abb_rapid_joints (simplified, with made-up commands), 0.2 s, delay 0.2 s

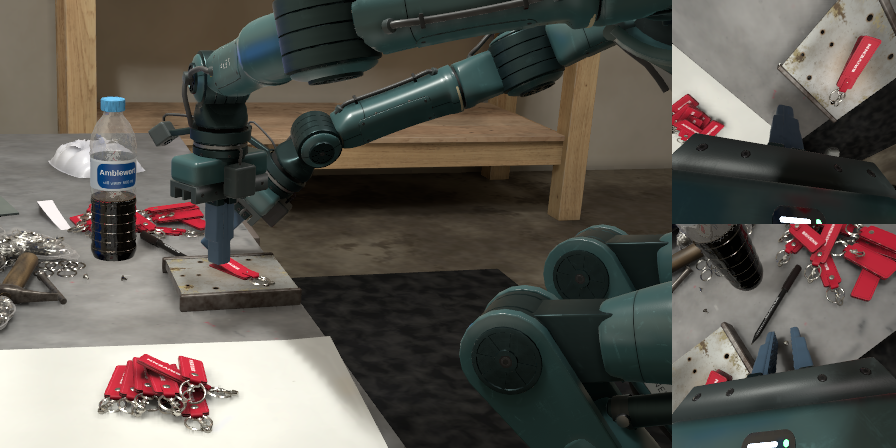R joints 60 -2 -84 30 45 -29 33, 685 -10 28, 63 22 -74, 32 -95 0, 20. L joints 75 28 -95 68 82 -74 27, 547 183 85, -1 0 -100, -25 -97 0, 0. Torso joints 23. Camera -125 1185 484, 44 -85 -28, -88 -47 5
T_ROB_R: MoveAbsJ [59.6,-2.1,-83.7,30.2,44.7,-28.8,32.5], v10, fine, tool0;
T_ROB_R: g_MoveTo 19.7;
T_ROB_L: MoveAbsJ [74.7,28.3,-95.4,67.9,82.5,-73.8,26.7], v10, fine, tool0;
T_ROB_L: g_MoveTo 0.0;
Set_torso [22.7];

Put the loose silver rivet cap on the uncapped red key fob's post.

T_ROB_R: MoveAbsJ [59.0,-4.7,-83.0,24.7,47.0,-26.3,28.7], v150, fine, tool0;
T_ROB_L: g_MoveTo 0.9;
